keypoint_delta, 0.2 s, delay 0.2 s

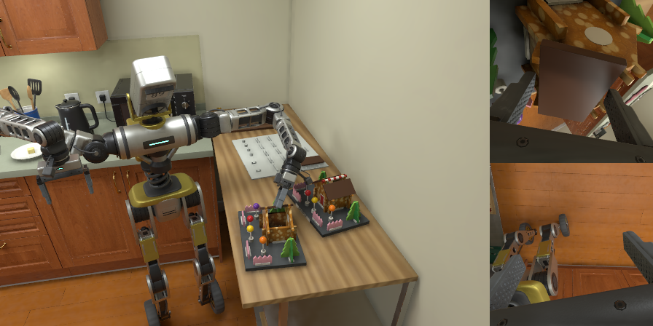R -561 612 875, 0 100 0, -91 0 -41, 110. L 97 796 1031, -38 70 -61, 8 -63 -77, 78. Base. Camera 914, -2 51 86, 100 3 0

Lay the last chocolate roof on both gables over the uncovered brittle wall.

L502473518502503501502502502
